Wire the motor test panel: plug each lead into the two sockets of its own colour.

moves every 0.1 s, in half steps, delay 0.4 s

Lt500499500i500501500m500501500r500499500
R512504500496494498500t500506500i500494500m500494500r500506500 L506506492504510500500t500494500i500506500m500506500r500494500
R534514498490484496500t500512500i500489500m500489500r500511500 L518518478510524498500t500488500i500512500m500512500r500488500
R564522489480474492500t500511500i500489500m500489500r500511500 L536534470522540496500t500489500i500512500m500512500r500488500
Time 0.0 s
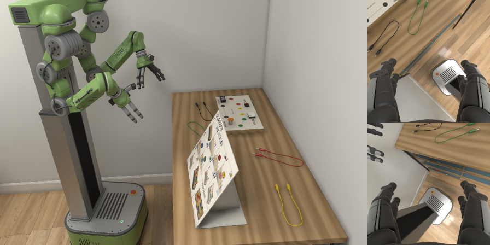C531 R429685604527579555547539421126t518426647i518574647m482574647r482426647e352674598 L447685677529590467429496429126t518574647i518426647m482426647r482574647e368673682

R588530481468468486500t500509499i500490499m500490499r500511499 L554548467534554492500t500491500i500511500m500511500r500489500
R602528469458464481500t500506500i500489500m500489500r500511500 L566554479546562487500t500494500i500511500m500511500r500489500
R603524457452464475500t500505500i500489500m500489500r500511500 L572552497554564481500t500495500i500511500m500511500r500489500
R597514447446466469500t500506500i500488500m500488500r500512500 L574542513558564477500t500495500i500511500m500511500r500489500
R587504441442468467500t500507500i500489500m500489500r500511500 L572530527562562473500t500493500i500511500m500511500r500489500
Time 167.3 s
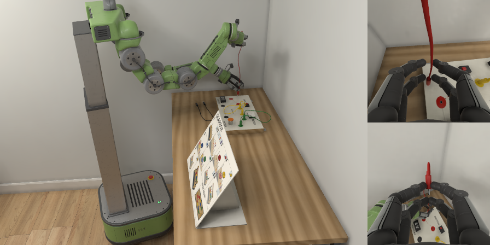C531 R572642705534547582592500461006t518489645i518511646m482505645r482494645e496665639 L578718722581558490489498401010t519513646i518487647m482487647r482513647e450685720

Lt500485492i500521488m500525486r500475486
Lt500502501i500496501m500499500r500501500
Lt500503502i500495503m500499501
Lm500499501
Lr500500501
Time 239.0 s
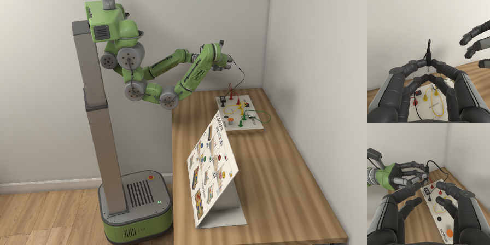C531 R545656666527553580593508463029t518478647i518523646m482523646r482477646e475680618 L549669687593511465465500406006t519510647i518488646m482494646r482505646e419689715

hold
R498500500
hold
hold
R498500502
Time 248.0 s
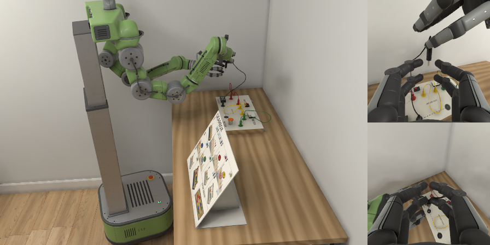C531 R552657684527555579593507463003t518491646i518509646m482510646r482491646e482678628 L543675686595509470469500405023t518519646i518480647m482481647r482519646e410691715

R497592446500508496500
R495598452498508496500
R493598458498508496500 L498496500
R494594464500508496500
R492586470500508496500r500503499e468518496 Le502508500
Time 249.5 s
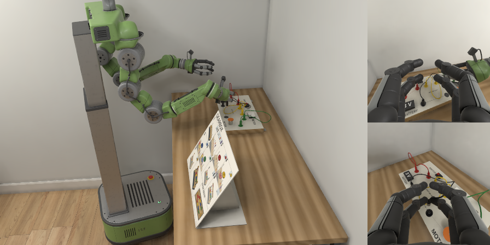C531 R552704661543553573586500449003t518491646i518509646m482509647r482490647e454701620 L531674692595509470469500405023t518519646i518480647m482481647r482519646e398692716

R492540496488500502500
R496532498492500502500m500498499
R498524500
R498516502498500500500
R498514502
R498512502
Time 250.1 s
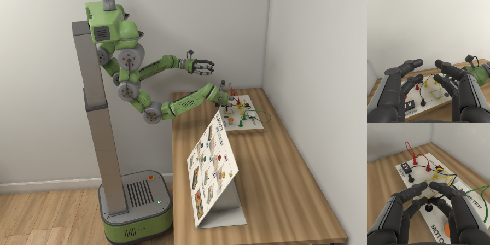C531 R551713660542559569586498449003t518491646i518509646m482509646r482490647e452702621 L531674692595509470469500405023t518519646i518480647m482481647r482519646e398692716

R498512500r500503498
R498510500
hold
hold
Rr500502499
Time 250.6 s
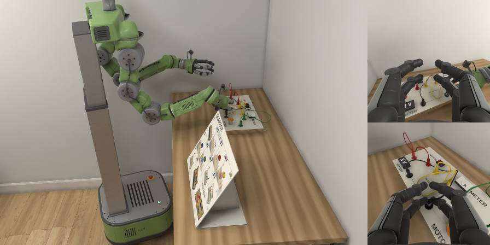C531 R551718660542561568586497449003t518491646i518509646m482510646r482491647e451703621 L531674692595509470469500405023t518519646i518480647m482481647r482519646e398692716

Rm500497500r500502500
R498506500
R496512500
R496514500
R498514500
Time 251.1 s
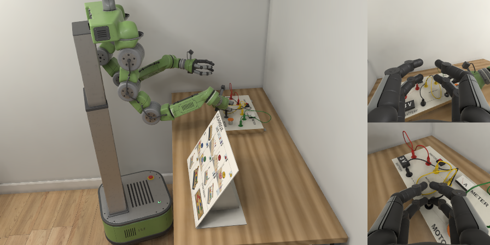C531 R551719660542561568586497449003t518491646i518509646m482510646r482491646e451703621 L531674692595509470469500405023t518519646i518480647m482481647r482519646e398692716

R500512500
R498514498
R498518498
R498520500
hold
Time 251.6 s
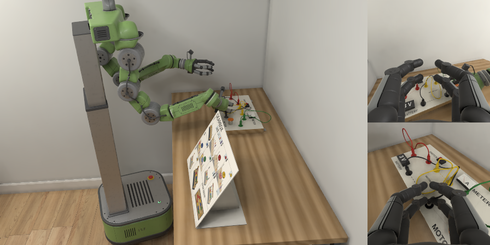C531 R551721660542561568586497449003t518491646i518509646m482509647r482490647e450703621 L531674692595509470469500405023t518519646i518480647m482481647r482519646e398692716

hold
R498506500t500497500i500503500m500500499r500500499
R498500500502500500500t500491500i500509500m500507499r500493500
R498498500t500487500i500513500m500513499r500486500
R498498500t500490500m500515499r500485500
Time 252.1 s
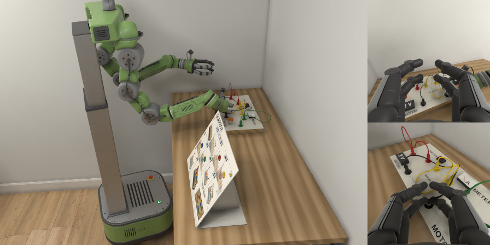C531 R551723660542560568586497449003t518491646i518509646m482510647r482490646e450703621 L531674692595509470469500405023t518519646i518480647m482481647r482519646e398692716

Rm500509500r500491500
R496496500m500503500r500498500
R494492496m500499501
R492486490
R488476480
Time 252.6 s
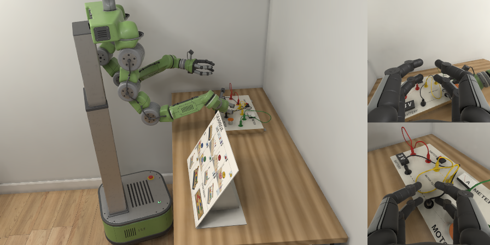C531 R551723660542560568586497449027t518478646i518521646m482522646r482478646e450704621 L531675692595509470469500405023t518519646i518480647m482481647r482519646e398692716

R482466470
R471456458
R465446448
R463444444
R463444444
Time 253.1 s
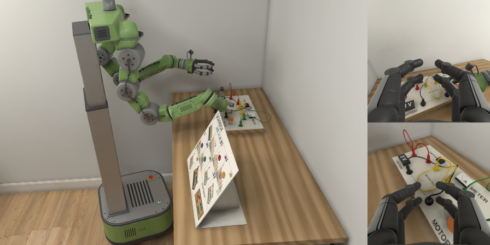C531 R549719657542560568586497449029t518477646i518522646m482523647r482477646e449703620 L531674692595509470469500405023t518519646i518480647m482481647r482519646e398692716

R467450450
R471458458
R478466468
R484476478
R492486488
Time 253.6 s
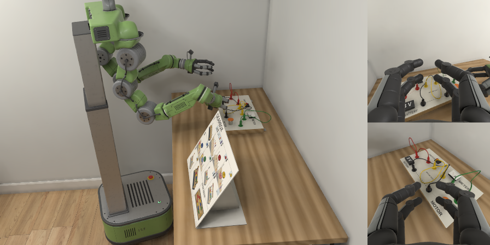C531 R540705643543560568586497449029t518477646i518522646m482523647r482477646e446701619 L531674692595509469469500405023t518519646i518480647m482481647r482519646e398692716

hold
hold
hold
hold
hold
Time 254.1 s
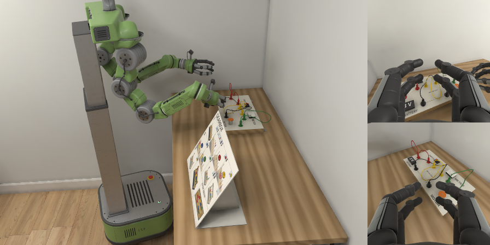C531 R536699637542560568586497449029t518477646i518522646m482523647r482477646e446698617 L531674692595509470469500405023t518519646i518480647m482481647r482519646e398692716

hold
hold
hold
hold
hold
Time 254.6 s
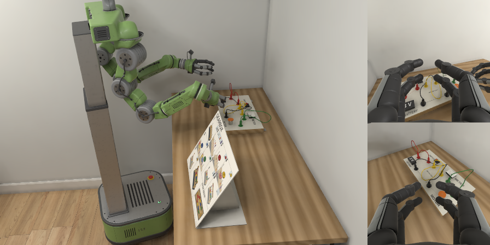C531 R536699637542560568586497449029t518477646i518522646m482523647r482477646e446698617 L531674692595509470469500405023t518519646i518480647m482481647r482519646e398692716

hold
hold
hold
hold
hold
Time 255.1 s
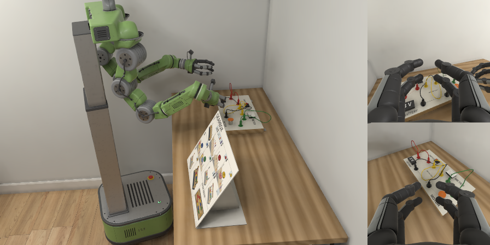C531 R536699637542560568586497449029t518477646i518522646m482523647r482477646e446698617 L531674692595509470469500405023t518519646i518480647m482481647r482519646e398692716

done
